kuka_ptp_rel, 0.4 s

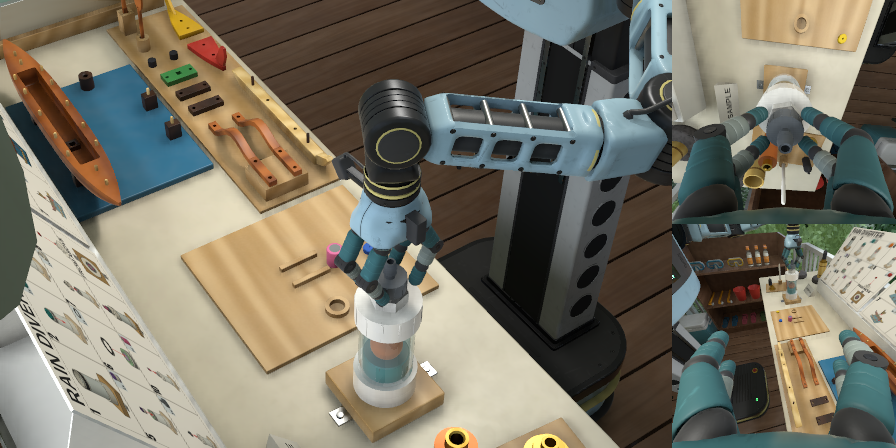R joints -29 56 53 117 -47 93 -148, 335 -316 333, 20 89 -41, 97 -23 -2, 112, tips 19 -66 131, 19 66 131, -19 66 131, -19 -66 131. L joints 80 53 -71 83 -97 101 -147, 533 323 223, -1 0 -100, -100 -9 1, 33, tips 19 25 130, 19 -24 130, -19 -24 131, -19 24 131. Torso joints 704. Base. Camera 1013 951 1080, -39 -60 -70, -84 55 0

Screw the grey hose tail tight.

L: PTP_REL {A1 0.03, A2 0.28, A3 -0.16, A4 0.07, A5 0.32, A6 -0.38, A7 48.99}
L: GRIP(37.1)
L: SET_ring({ring_x 0.0, ring_y -1.5, ring_z -0.3})
